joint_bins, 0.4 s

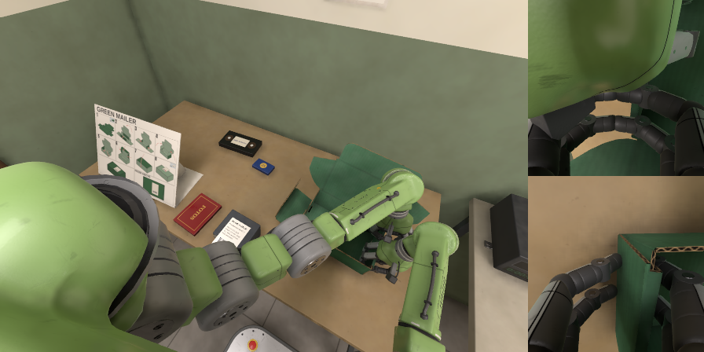R joints -1 -9 50 58 57 -123 -44, 500 -125 27, 0 24 -97, -1 97 24, 4, tips 19 0 144, 18 21 147, -18 19 146, -18 -6 144. L joints -29 30 33 33 45 -103 -30, 577 -142 85, 4 -27 -96, 4 96 -27, 0, tips 18 5 129, 18 -4 130, -18 -5 130, -18 4 130. Torso joints 717. Base. Camera 98 39 780, 55 33 -77, 51 -86 0

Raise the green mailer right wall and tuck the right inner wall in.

128 127 129 129 128 128 128 0 128 128 128 128 128 128 128 128 128 128 128 128 128 126 131 129 129 125 130 0 128 128 128 128 128 128 128 128 128 128 128 128 128 128 128 128
